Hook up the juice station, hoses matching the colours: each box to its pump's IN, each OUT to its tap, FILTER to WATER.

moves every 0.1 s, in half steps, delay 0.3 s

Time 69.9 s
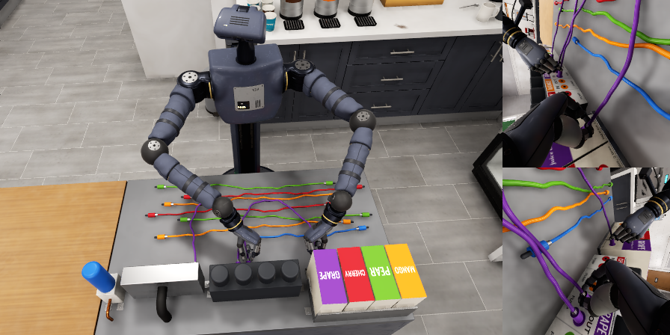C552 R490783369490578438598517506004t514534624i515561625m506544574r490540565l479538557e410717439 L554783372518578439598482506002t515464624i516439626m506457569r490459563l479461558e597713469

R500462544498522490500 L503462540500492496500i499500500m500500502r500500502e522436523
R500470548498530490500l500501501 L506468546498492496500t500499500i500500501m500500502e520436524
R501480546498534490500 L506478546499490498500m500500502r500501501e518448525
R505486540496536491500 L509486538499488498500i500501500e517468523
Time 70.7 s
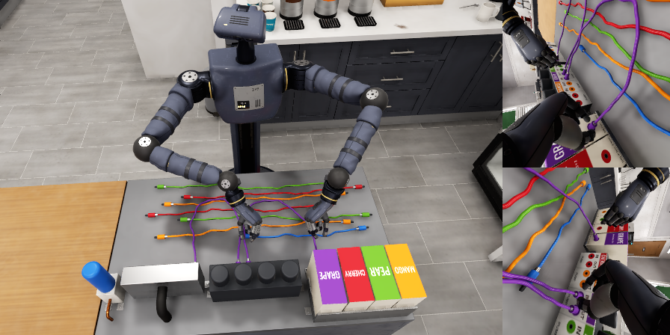C552 R491771383479577440596506474007t515531624i516562626m506544574r490540566l478539559e403716441 L556771386527576440596479517006t515468625i515438626m506456574r490460566l479461559e604695477

R506498517497538497500 L509498516498488501500e510498511
R508500516496536500500 L510498511498490501500e512506512
R507502515496536502500 L510498511498490501500e512508512
R506502513496536502500 L510500511498488501500e516514515
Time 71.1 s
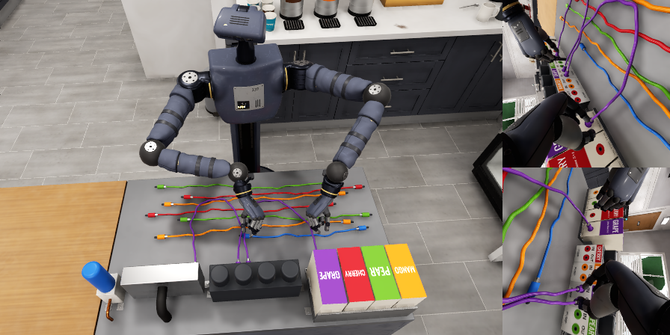C552 R491770388466576445586501449007t515531624i516562626m506544574r490540566l478539559e407720440 L559770390531576442595479524006t515468625i515438626m506456574r490460566l479461559e607692480

R506502513496536502500 L510500508498488501500e511514510
R507504510498536501500 L510500507498490501500e512512512
R506506508499536503500 L510500507498490501500
R505506506499538503500 L510500507499488503500
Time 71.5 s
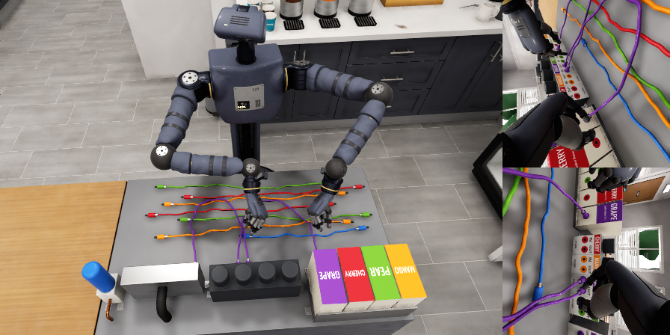C552 R492770391452575454569500428007t515531624i516562626m506544574r490540566l478539559e417723438 L561770393535575444593480532006t515468625i515438626m506456574r490460566l479461559e609694483

R508508507499536503500 L510502507497488503500
R507510506500536504500 L511500504496490502500
R504512505500536504500 L511500504496490502500
R504514505502536504500 L511502504497488503500
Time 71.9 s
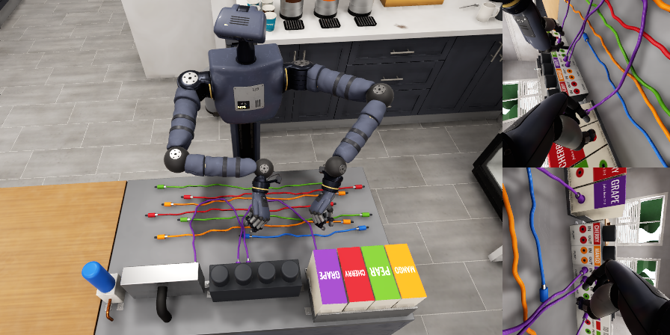C552 R493771394441574468547500412007t515531624i516562626m506544574r490540566l478539559e428725436 L563770394539575446590482540006t515468625i515438626m506456574r490460566l479461559e611696485

R506520504503536503500e554508506 L511502504495488504500
R505526502503536503500 L511498504495490504500
R504530500502534504500 L511500504495490504500
R503538501502530504500 L508500503495490504500
